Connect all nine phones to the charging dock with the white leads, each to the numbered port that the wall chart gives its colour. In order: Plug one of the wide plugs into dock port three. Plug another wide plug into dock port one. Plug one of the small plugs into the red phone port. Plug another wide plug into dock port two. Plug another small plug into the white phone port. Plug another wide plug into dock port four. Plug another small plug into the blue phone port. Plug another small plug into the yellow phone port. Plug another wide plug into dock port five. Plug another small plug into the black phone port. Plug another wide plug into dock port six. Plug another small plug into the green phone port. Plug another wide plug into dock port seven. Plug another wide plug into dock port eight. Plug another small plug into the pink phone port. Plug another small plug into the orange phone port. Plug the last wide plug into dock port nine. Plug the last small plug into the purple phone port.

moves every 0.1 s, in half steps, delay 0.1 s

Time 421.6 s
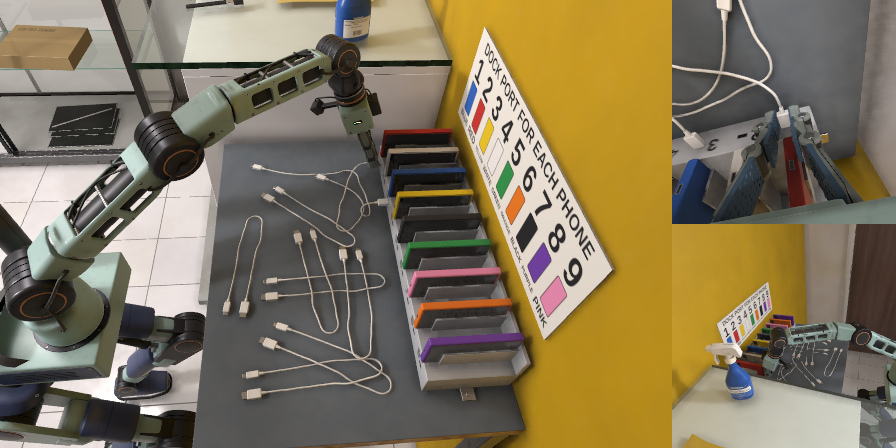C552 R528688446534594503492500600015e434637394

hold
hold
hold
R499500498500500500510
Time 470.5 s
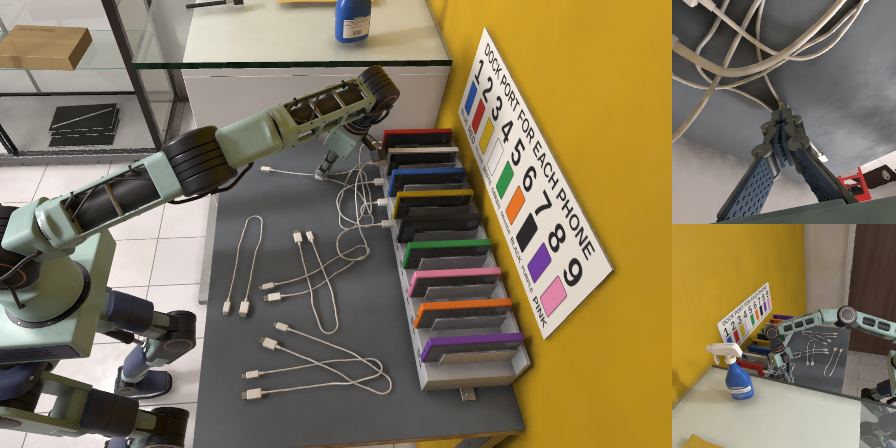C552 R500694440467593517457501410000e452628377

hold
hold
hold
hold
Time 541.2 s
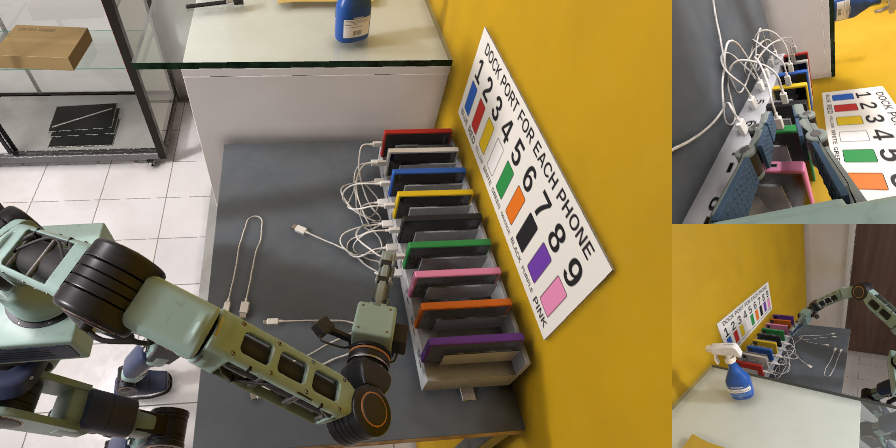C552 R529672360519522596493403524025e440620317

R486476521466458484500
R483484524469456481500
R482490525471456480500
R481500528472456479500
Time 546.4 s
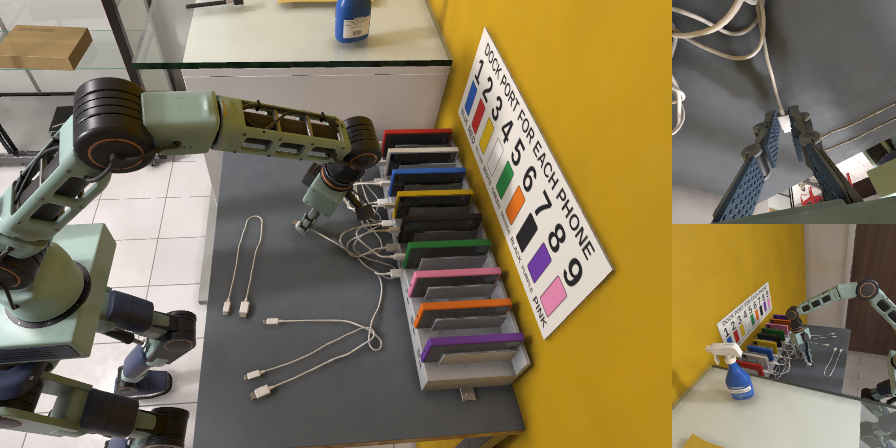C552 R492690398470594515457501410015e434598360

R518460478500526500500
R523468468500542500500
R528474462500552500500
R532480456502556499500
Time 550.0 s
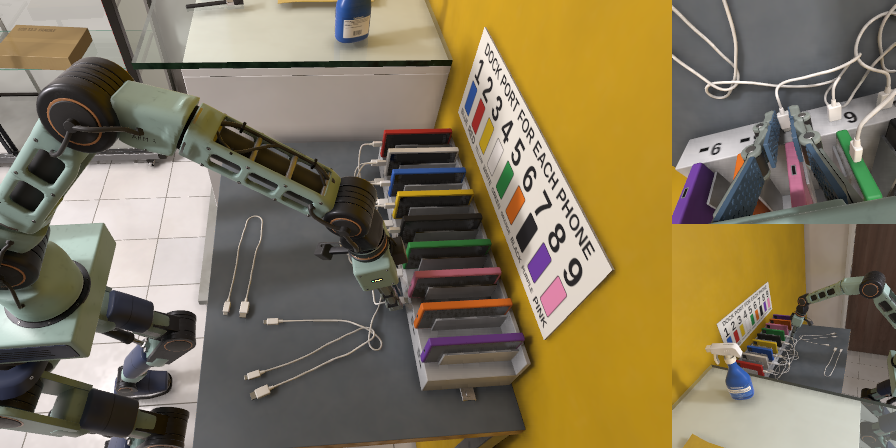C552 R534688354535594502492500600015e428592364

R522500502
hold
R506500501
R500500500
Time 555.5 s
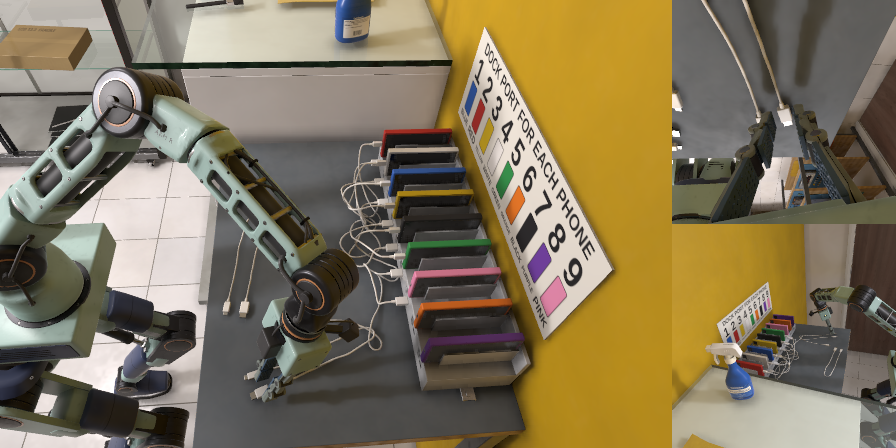C552 R480693314469594485543500410025e436603378

R498508501
hold
hold
R500500500500500500475
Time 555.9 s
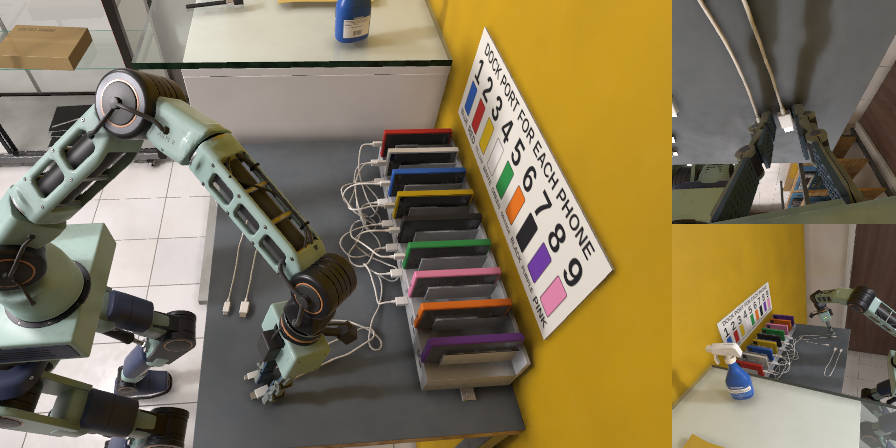C552 R479695314469594485544500410025e436604378

hold
hold
hold
hold
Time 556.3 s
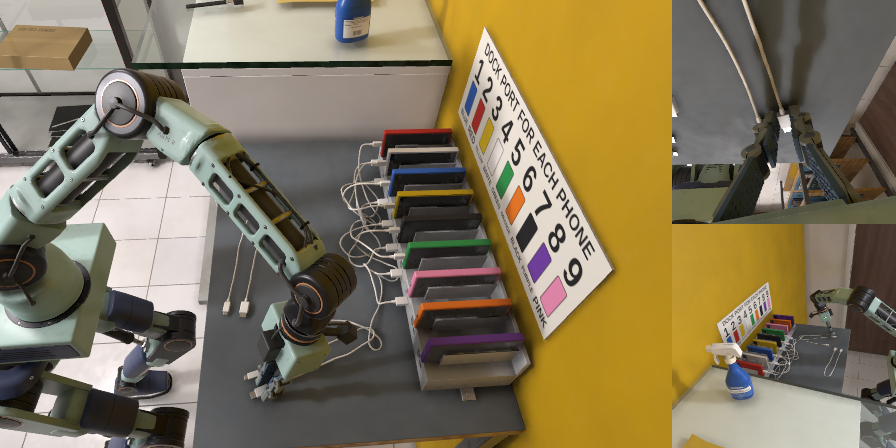C552 R479695314469594485544500410015e436604378

hold
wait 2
R502494499500498500500
R506488501500494500500
R512486506500482500500
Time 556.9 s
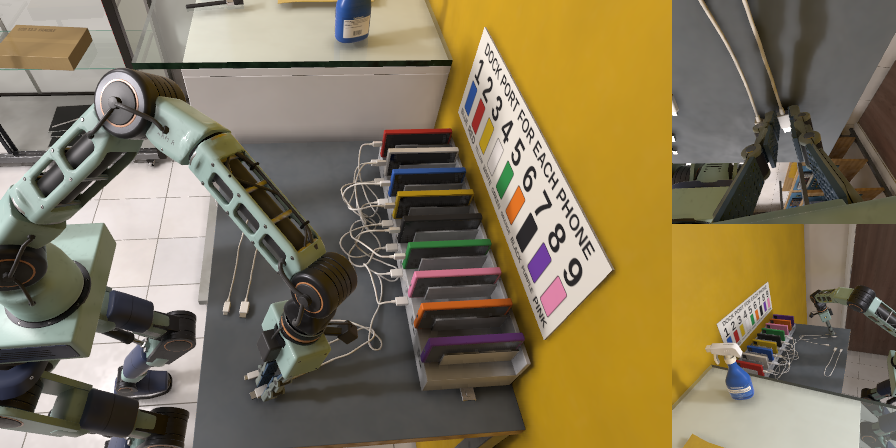C552 R480694314469594484545500411015e436603378

R520486512500468500500
R528488516500456500500
R532494518500448500500
R534496519500446500500
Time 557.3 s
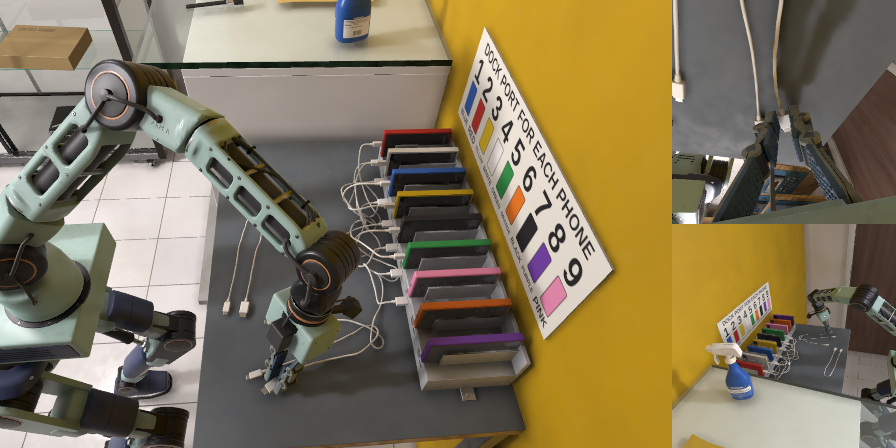C552 R485692316475594477567500426015e433601380

R534496519499444498500
R532496518499444498500
R532496518500444500500
R534498516500446500500
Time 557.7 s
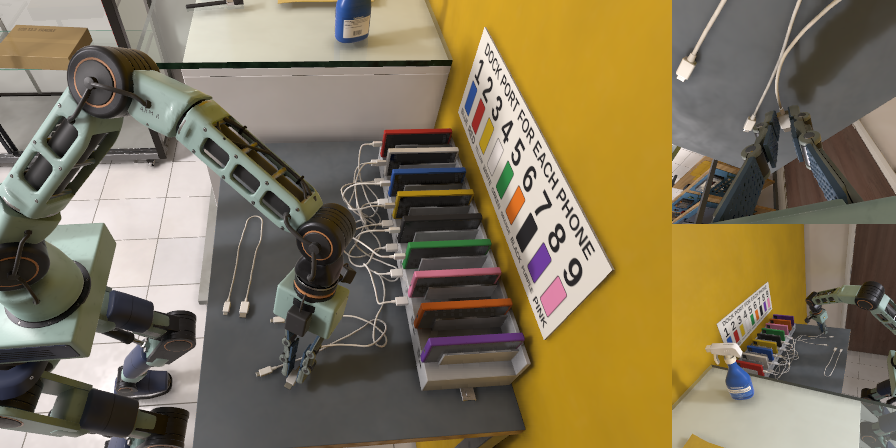C552 R492691321487594468592499460015e428597382

R535498518500446500500
R532498518500446500500
R532496518502444499500
R533496515502446499500
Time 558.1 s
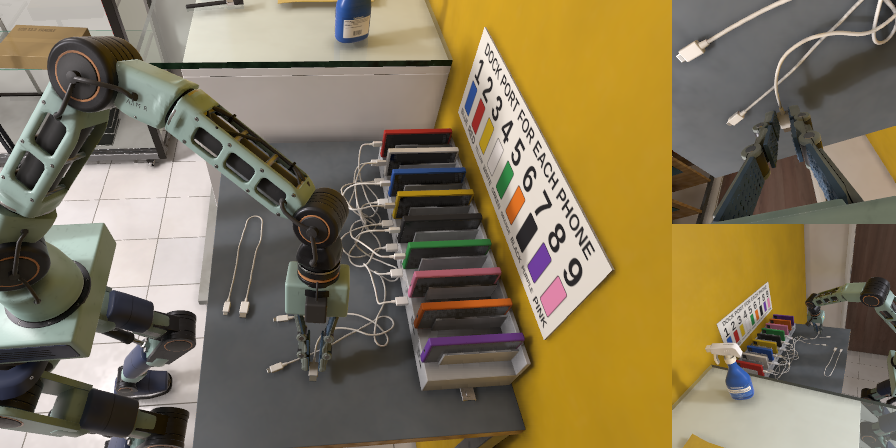C552 R499690325501594465600500502015e424593382

R531498513500446500500
R533498515500446500500
R533496515500446500500
R533496515500444500500
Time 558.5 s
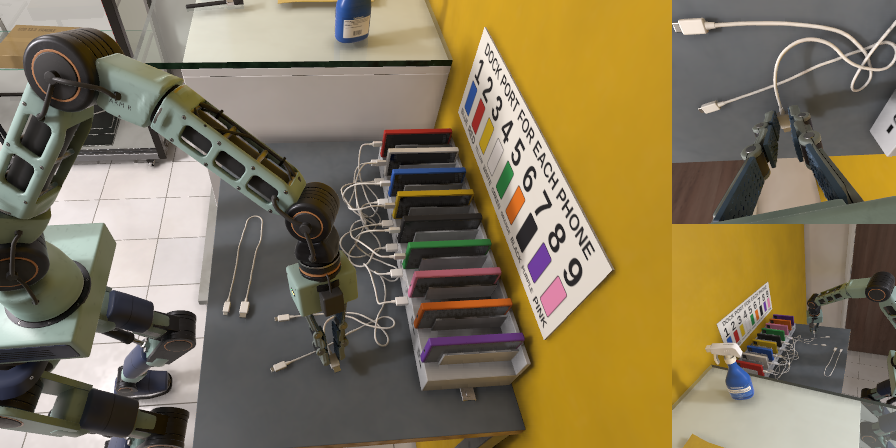C552 R506690328513594467593500538015e420589377

R534498516502444499500
R535498515502444499500
R534496514500446500500
R534496514500446500500
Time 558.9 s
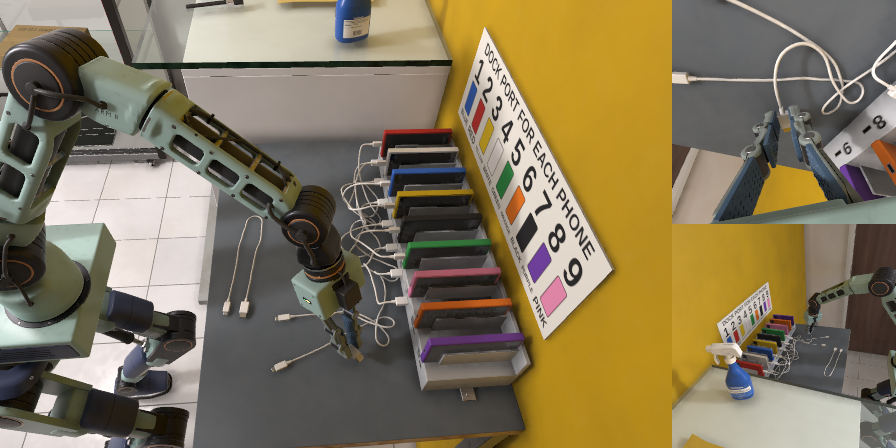C552 R514689331527594477565500576015e419586370

R534498514502446499500
R536498512502444499500
R536498512502444499500
R534498514502446499500
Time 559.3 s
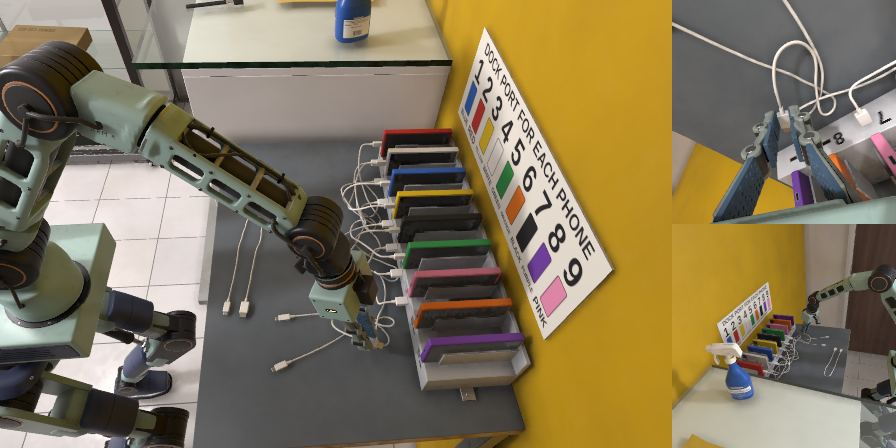C552 R522688334534593490528501596015e420586362

R534500514502450499500e519514469
R534502514500462500500e522518480
R533504512499474498500
R525502506499488498500
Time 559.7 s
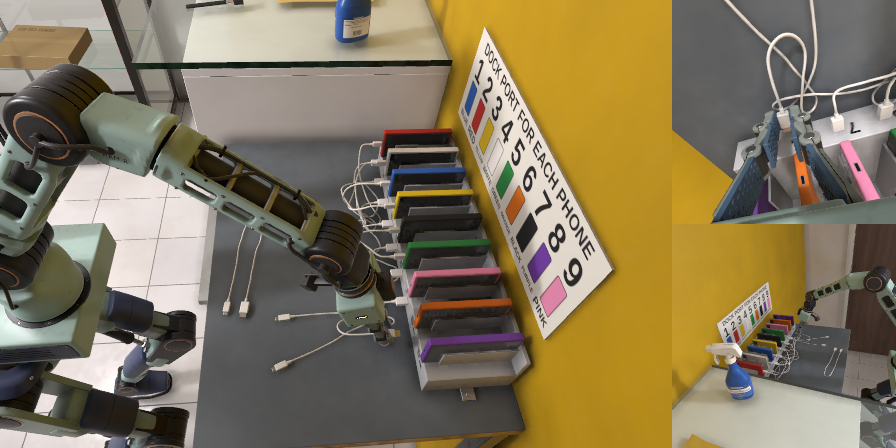C552 R529688337536593501495501600015e424589355

R515500503502496499500
R507500499
hold
hold
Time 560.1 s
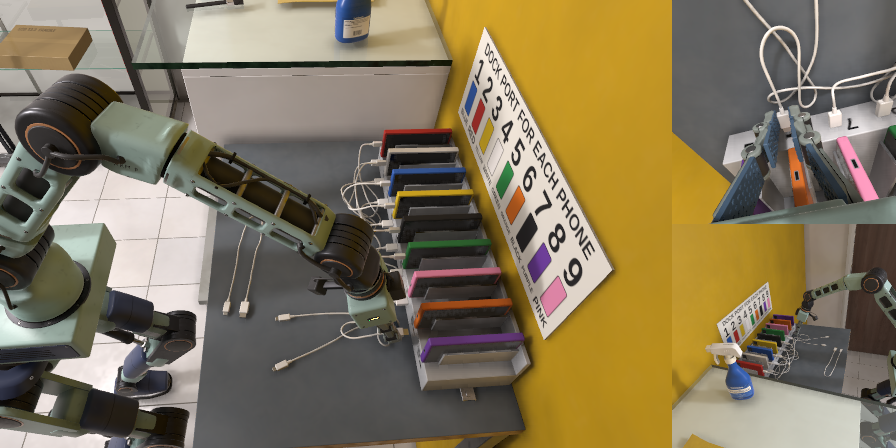C552 R532688338536593503491500600015e427591353

hold
R505500503
R514500504
R521500504
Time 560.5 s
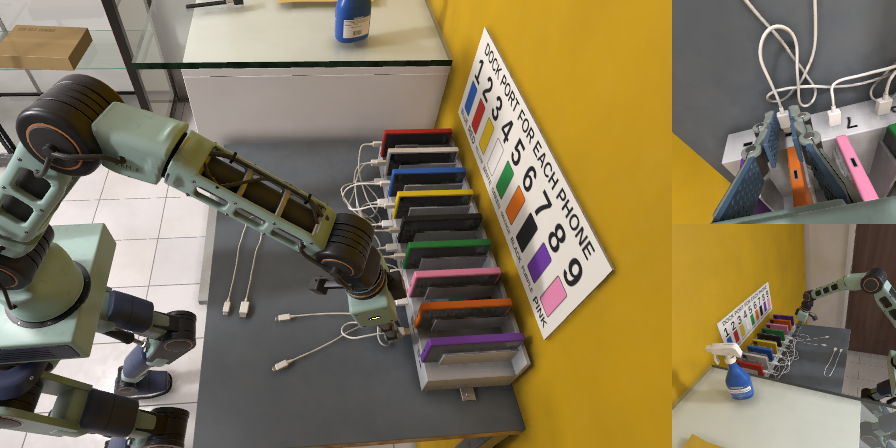C552 R533688338536593503492500600015e427591353

R522500502
R522500502
R525502503
R522502502
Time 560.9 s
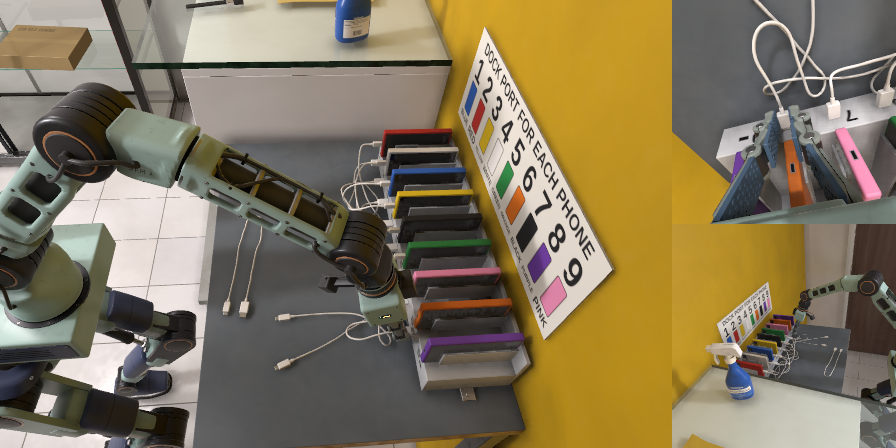C552 R536688338535594503492500600015e431594353

hold
R507502502
R501502502
R501500502
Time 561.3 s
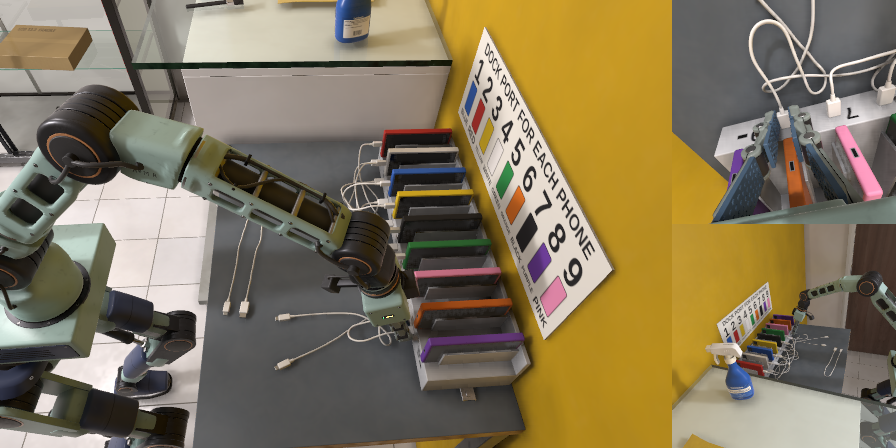C552 R537688338535593503492500600015e431595353

R501500502
hold
hold
R501500502500500500510
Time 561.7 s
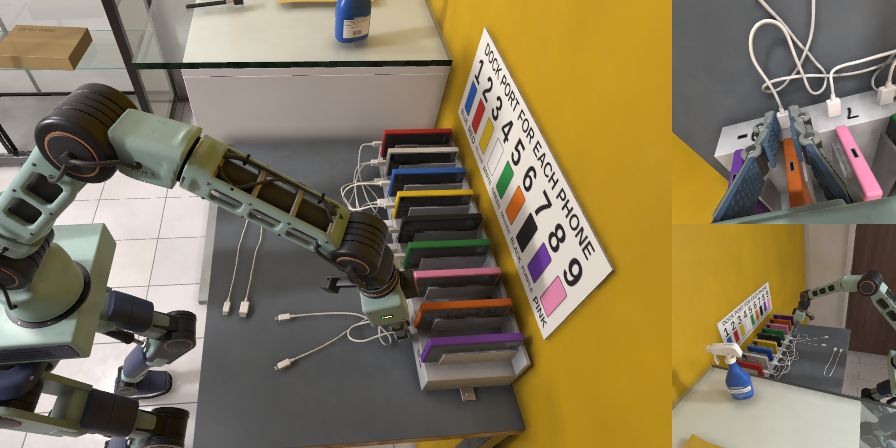C552 R537688338536593503492500600015e431594353

R501500502500500500507
hold
hold
hold
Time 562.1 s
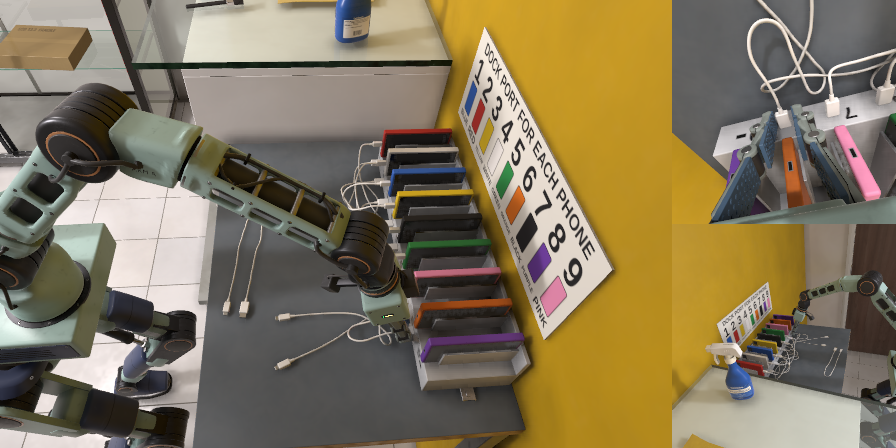C552 R537688339536593503492500600022e431595354

hold
R496492498
R490482500500502500500
R477472503499508498500
R461470506499516498500
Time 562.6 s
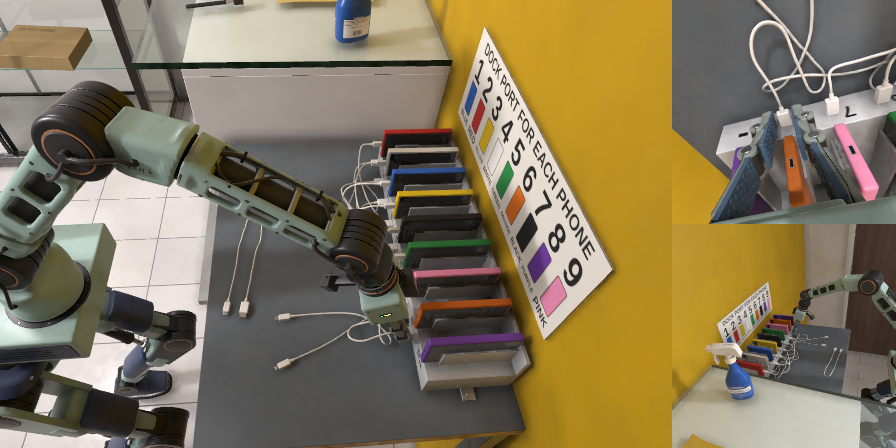C552 R537687338536593503492500600022e430593354

R442478511500530497500
R426490516500542497500
R418498520500550497500
R415500519499554498500
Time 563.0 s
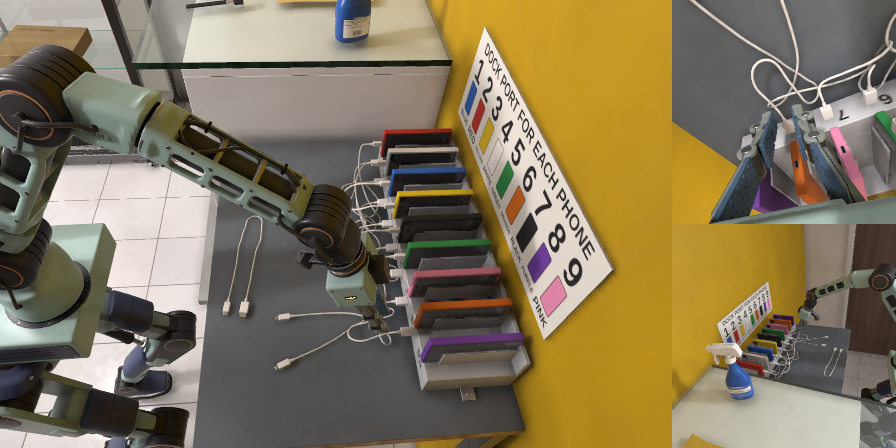C552 R524682341538592495514500599022e418584360

R417502521499554498500
R415504522499554498500
R415504519497554500500
R414504521496556498500
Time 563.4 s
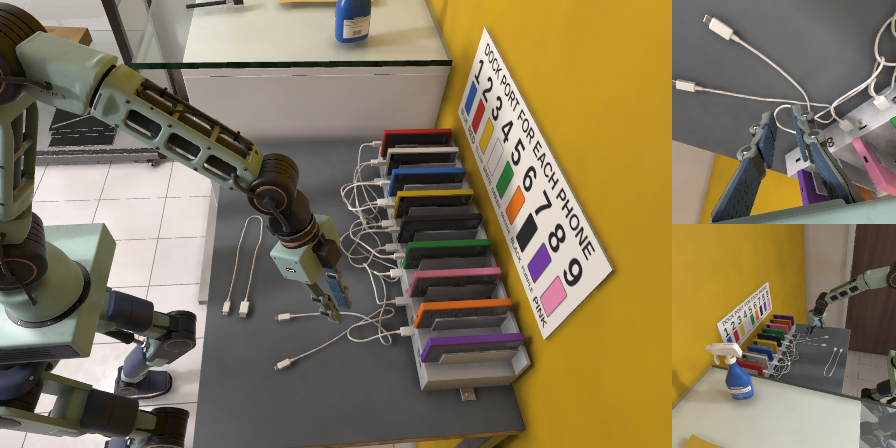C552 R506682345536591480552499586022e403578369

R417502521496554498500
R417502518496554501500
R417502518496556501500
R418502520496556501500
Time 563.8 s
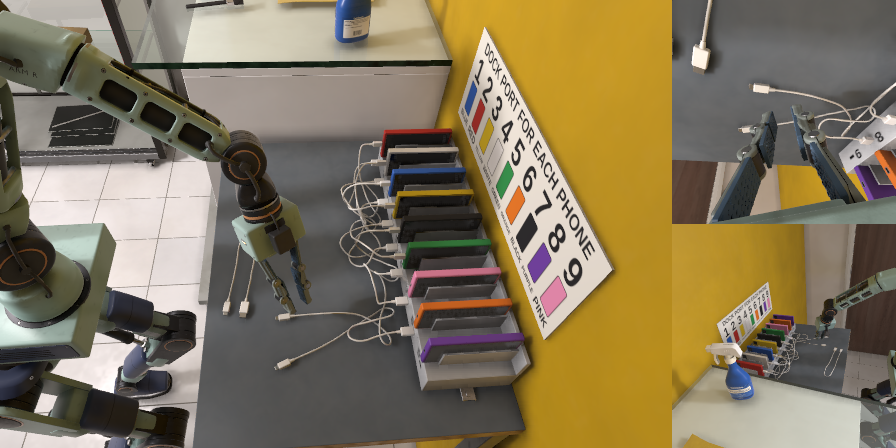C552 R487683350526590466582498557022e393576374

R420504518496554501500
R420506518496554501500e485500520
R421510517496552501500
R430514515496548501500
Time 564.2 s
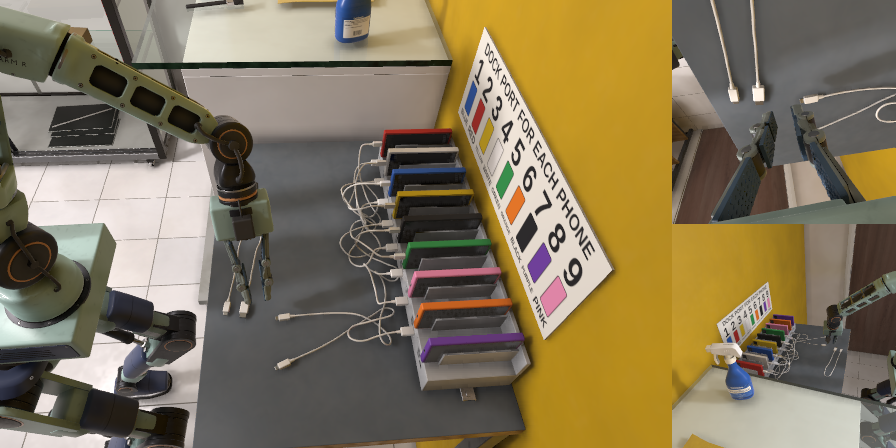C552 R469684354510589456598498520022e388575376

R449512510497536503500
R468508508498522501500
R485504504498510501500
R496500501
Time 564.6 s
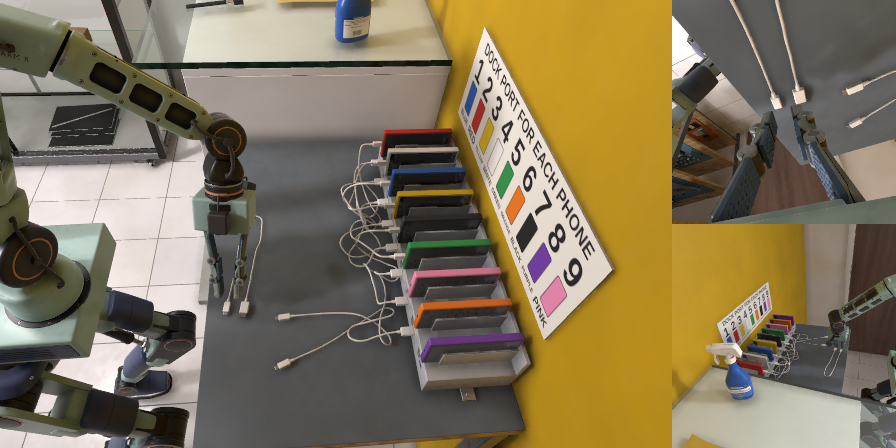C552 R458687356499588453600498494022e387575379

R500500500501502502500
hold
R500500500
R500502500500498500500
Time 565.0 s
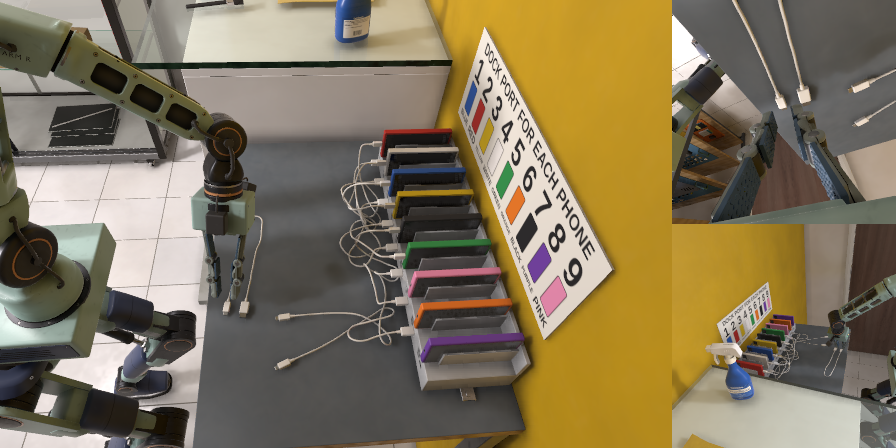C552 R456687356496588453600499490022e387575379

R499510498500496500500
R496522495500494500500
R496528495
R499528496500496500500
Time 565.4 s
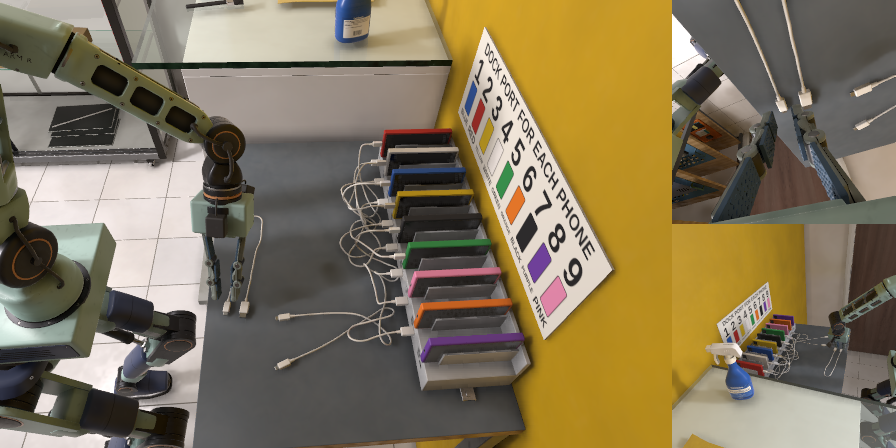C552 R456689356497588453600499492022e387576380

R500524497
R499516498
R500508500
hold
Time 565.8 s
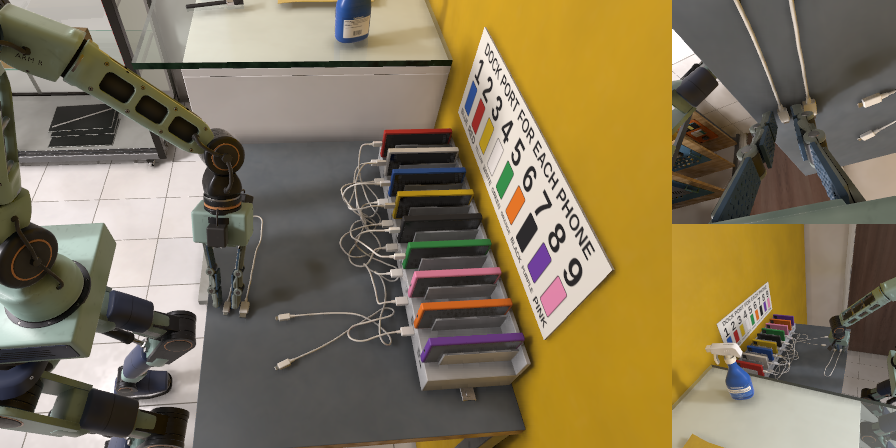C552 R456694355498588453600499495022e389577383

hold
R500500500500500500478
hold
hold
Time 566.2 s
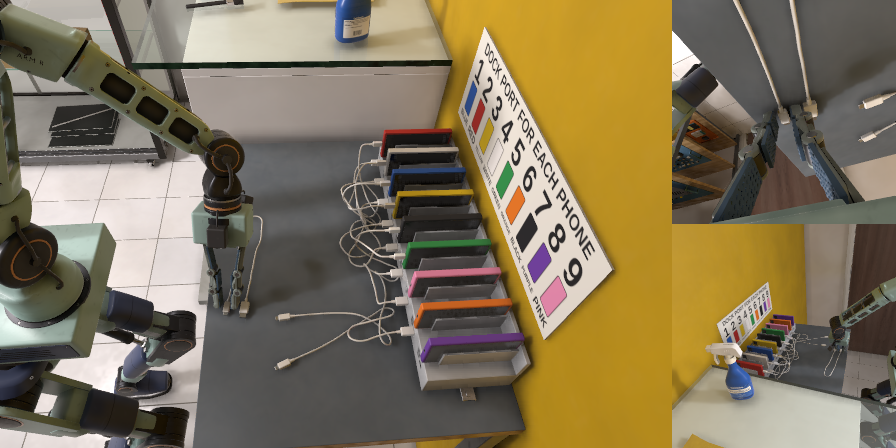C552 R456695355498588453600499495014e389577383

hold
hold
hold
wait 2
R500492500
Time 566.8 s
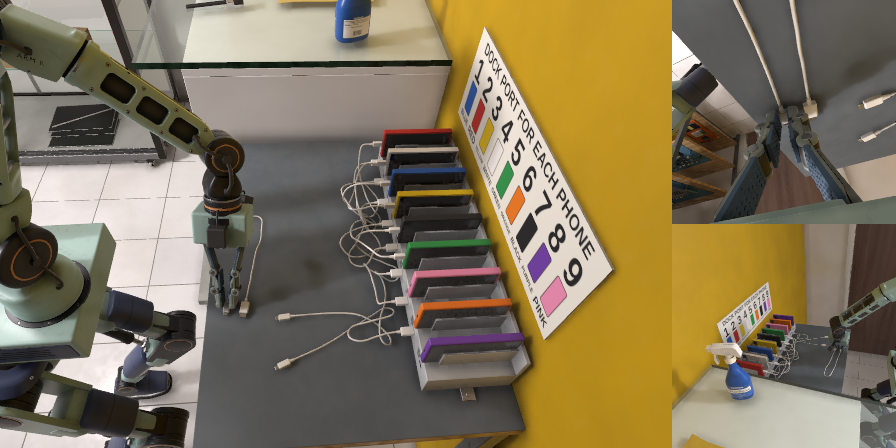C552 R456695355498588453600499495011e389577383

R502484499503498500500
R510476500507492499500
R520472496513484497500
R533472496522474492500
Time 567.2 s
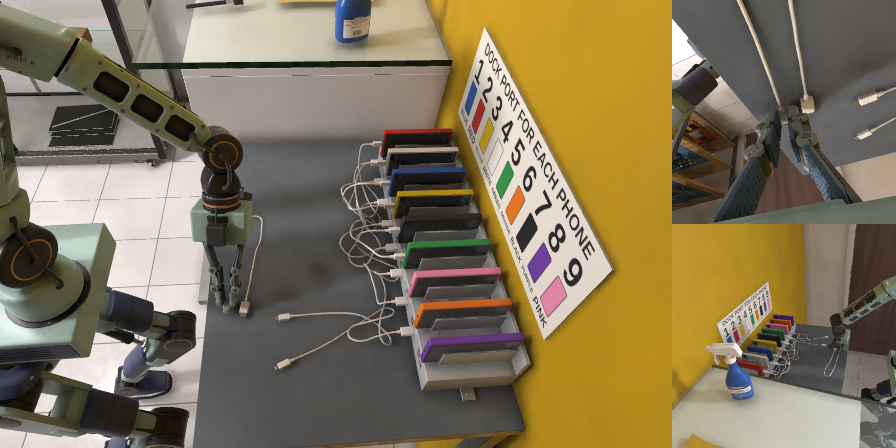C552 R456693355499589455600499496011e388576379

R545476495529466492500
R551480493532462492500
R553482493534460491500
R553482493532458489500
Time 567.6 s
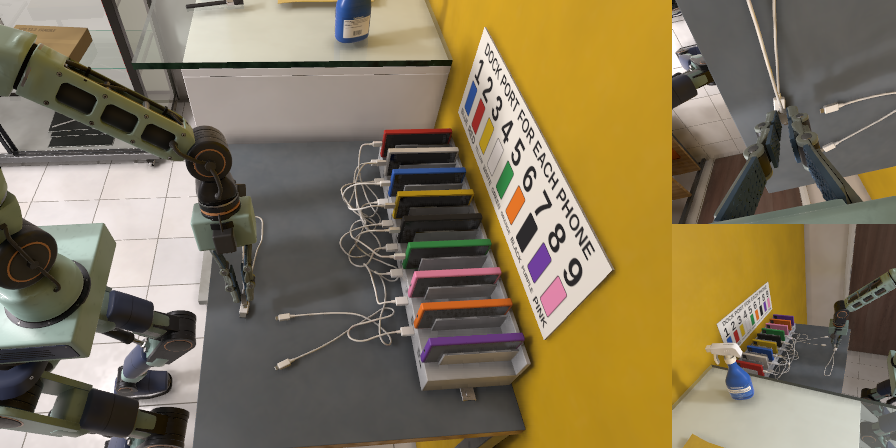C552 R466686354513596476598492520011e383572364

R555482494531456488500
R557484495529456485500
R558486492527456483500
R556486493526456481500
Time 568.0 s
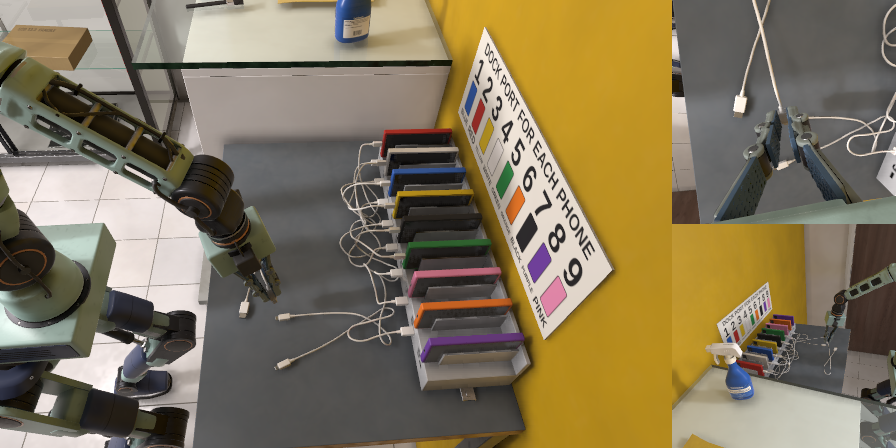C552 R478682353524597505585476547011e385572361

R559486494526456479500
R559486494527458473500
R557488495527462473500
R556488496527464470500
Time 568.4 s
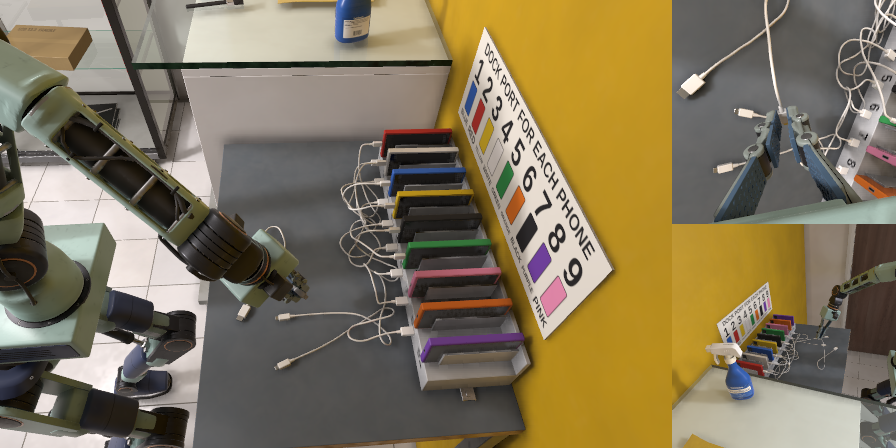C552 R489679351531590530565457563011e398576362

R556490496530466468500e587540471
R555490494535472467500
R556492496538476467500
R557494495540480467500
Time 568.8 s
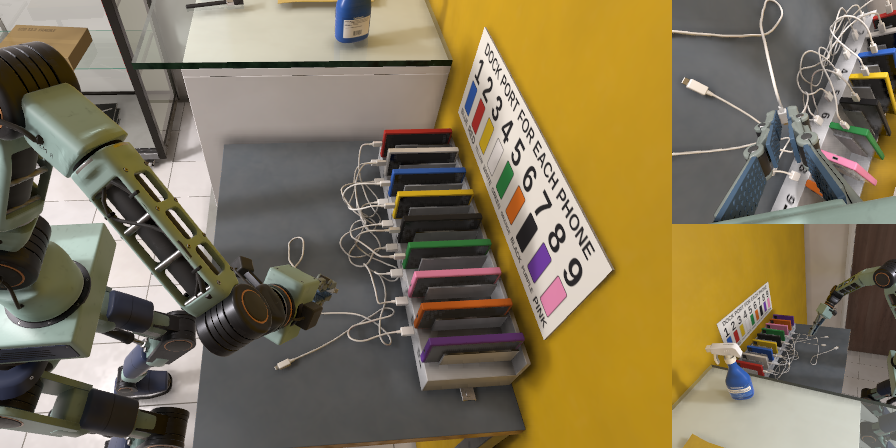C552 R503676349539570560532428562011e417584356

R556498496543484470500
R553504499548488477500
R553508499552492481500
R550512498551496487500
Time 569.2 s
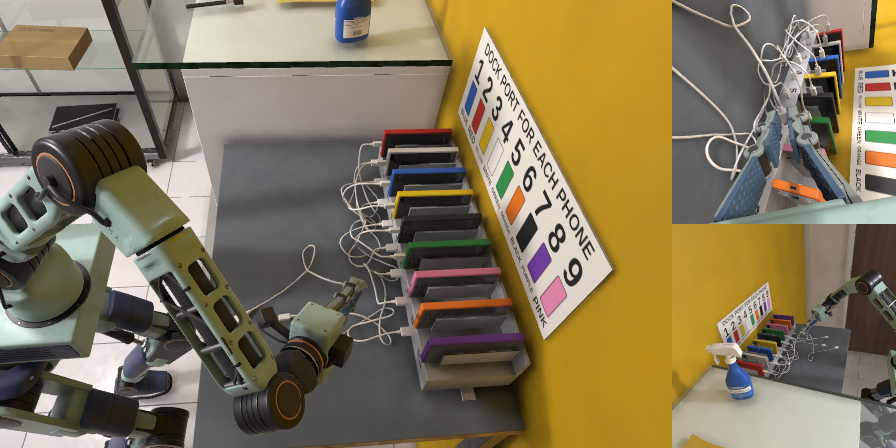C552 R516676348541537583507408538011e435600341

R548514499548496492500
R545512502536498497500
R539510504523500500500
R527504504511500501500e508532481
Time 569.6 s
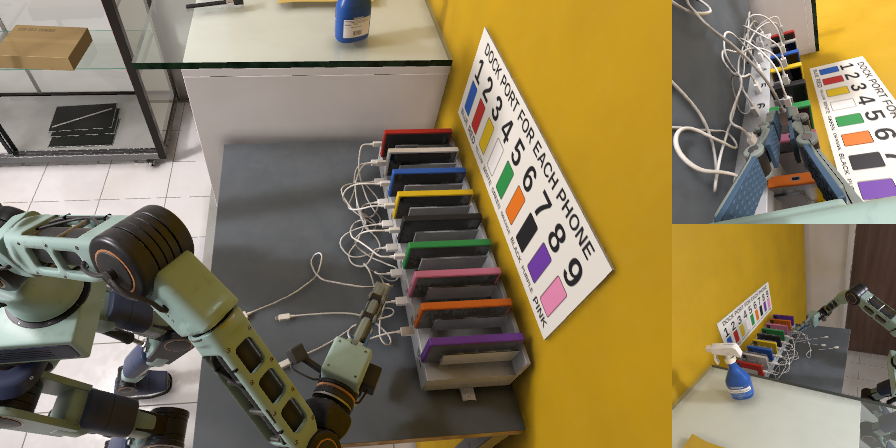C552 R527678347539505592500400505011e446621328

R517502505e499510486
R507500502
hold
hold
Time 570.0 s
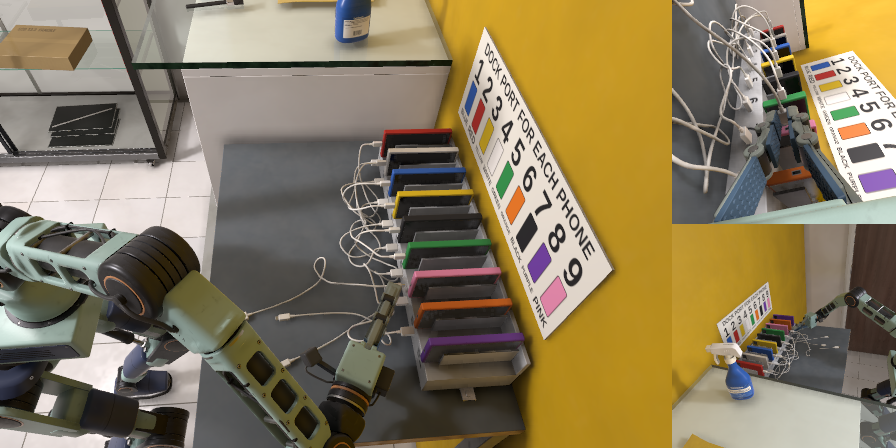C552 R531678348539500592500400500011e447625324

hold
R505500503
R513500503
R518500503
R522500502
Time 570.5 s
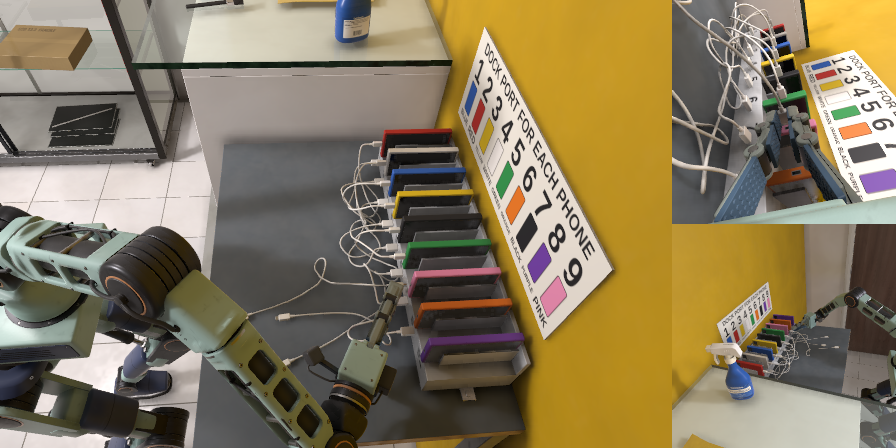C552 R532678348539501592500400501011e447626325

R522500502
R521500501
hold
hold
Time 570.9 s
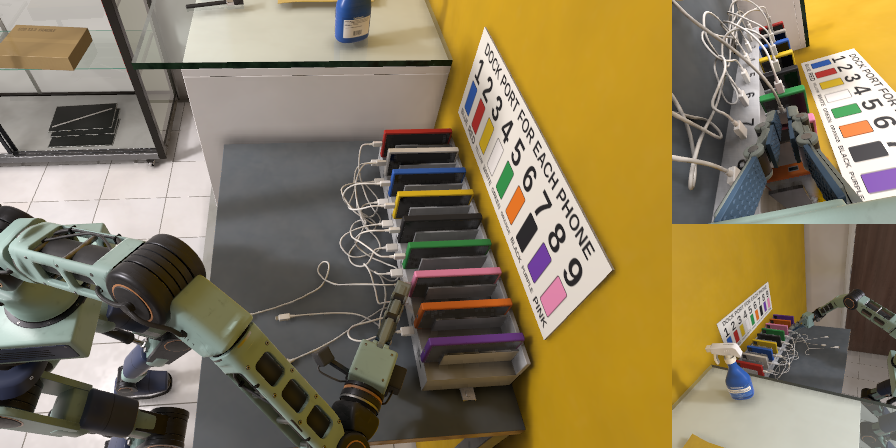C552 R535678348538501593500400501011e448629324

R506500501
R501500502
R500500503500504500500
hold
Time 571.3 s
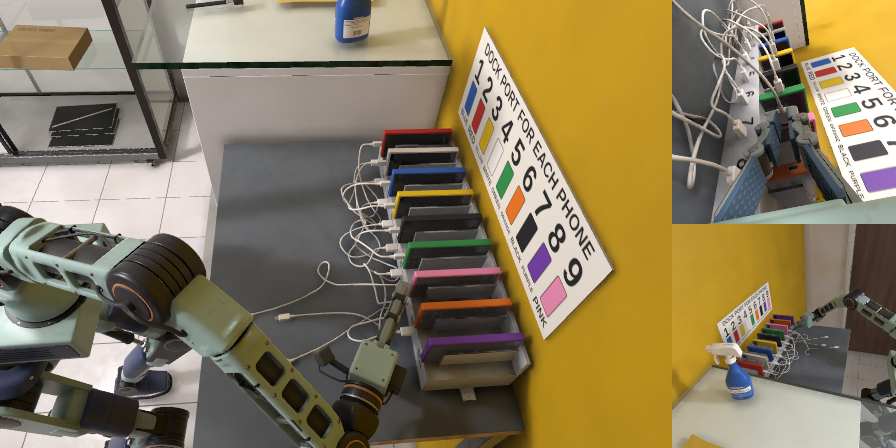C552 R535678348539500592500400500011e448628324

hold
hold
R502500499500500500514
hold
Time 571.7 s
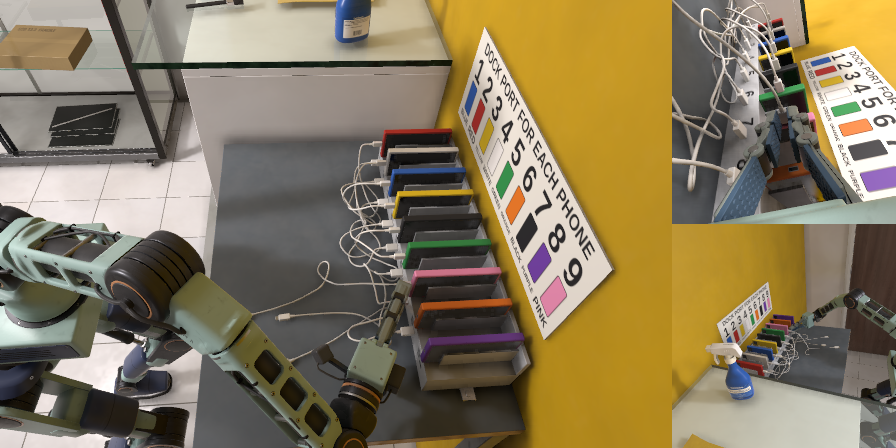C552 R535678349540501592500400501011e448627324

hold
hold
hold
hold
R495500491500500500497
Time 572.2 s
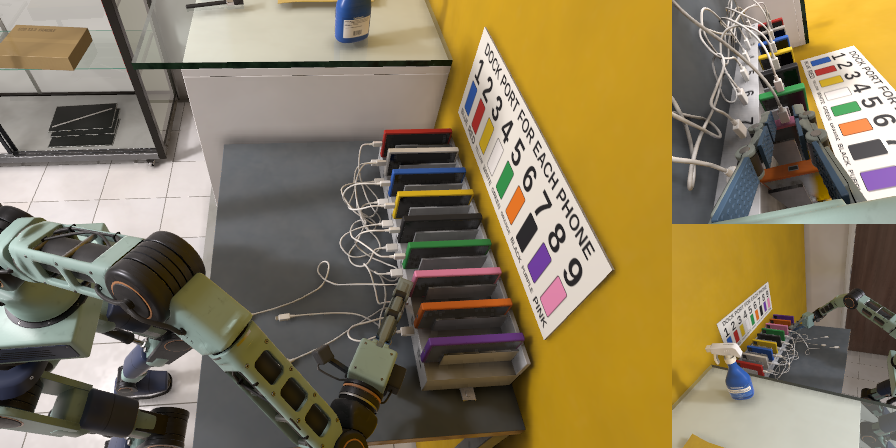C552 R536678349540501592500400501025e448628324

R491500482
R481494474494504499500
R472484471486510501500
R464470480474518506500
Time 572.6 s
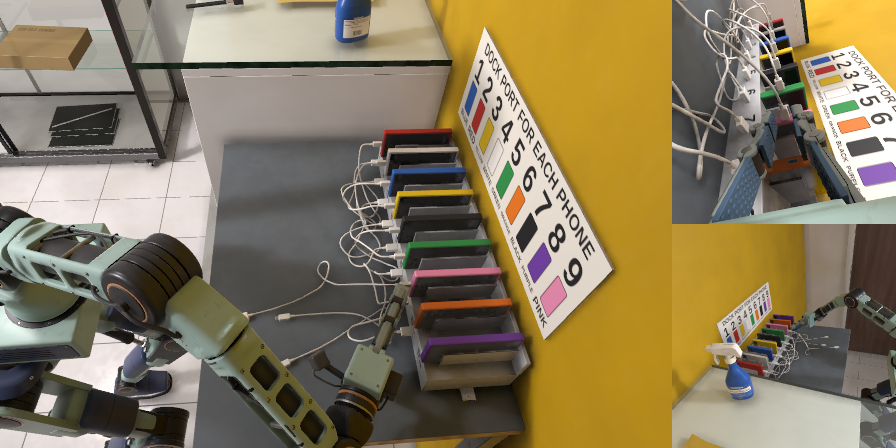C552 R534678345541502591500400502022e447626323

R459462494466524512500
R457462504465528520500
R455472505469532528500
R457488507477536532500e415406579
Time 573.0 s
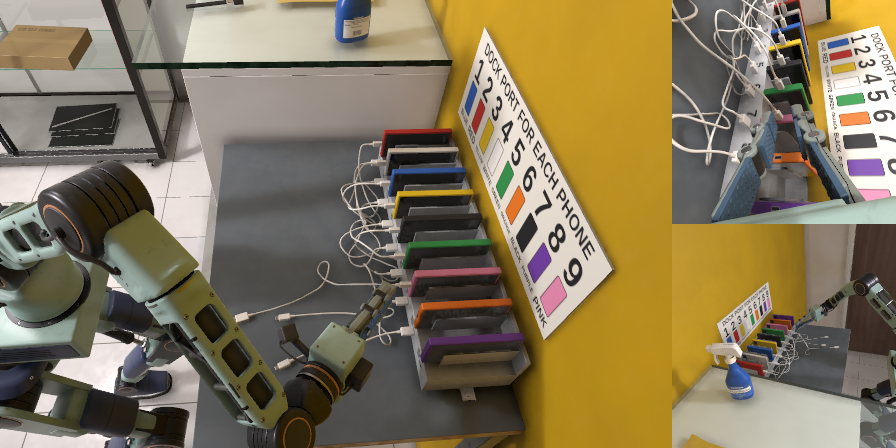C552 R525670343555525579511403523022e433601334

R457502507482538535500
R459512507486540534500
R464514506490540532500
R465514508492542532500
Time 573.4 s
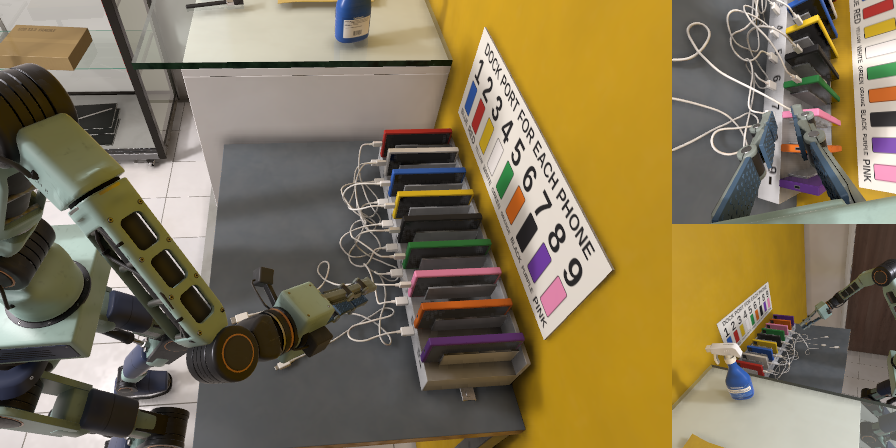C552 R515670344566550555542414528022e414582349

R468514508494546531500
R469514507494546528500
R472514507496546527500
R477512506498542522500
